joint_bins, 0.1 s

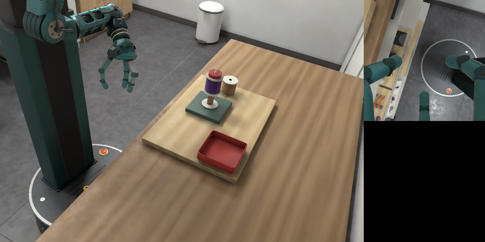R joints -92 -23 109 -55 -108 -99, 195 63 877, 22 -39 -89, -96 5 -26, 79, tips 0 -49 153, 41 24 153, -41 24 153. Torso joints 811. Base. Camera 845 -594 1520, -38 65 -65, 82 57 9

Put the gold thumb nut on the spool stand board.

122 127 123 140 126 151 118 128 129 128 128 128 128 128 128 128 128 128 128 128
